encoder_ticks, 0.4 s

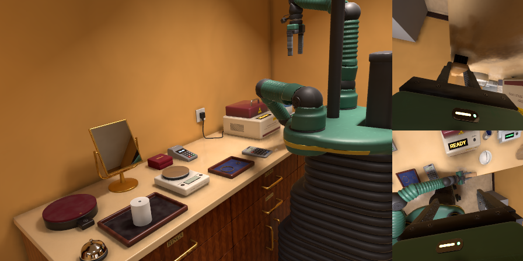R joints 13 -8 -3 86 -1 103 -17, 333 -285 1404, 0 0 -100, 0 -100 0, 110. L joints -26 83 42 80 122 10 -11, 336 -408 905, -3 -82 -57, 100 -4 0, 35. Torso joints 752. Base. Camera -391 1274 1492, 67 -69 -28, -73 -68 -9
2201,1952,2011,3024,2042,3216,1857,110,1753,2993,2529,2963,3441,2167,1921,35,752,0,0,2048

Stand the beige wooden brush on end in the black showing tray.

2200,1953,2012,3023,2041,3217,1859,110,1845,2829,2586,3114,3402,2067,1937,0,752,0,0,2048
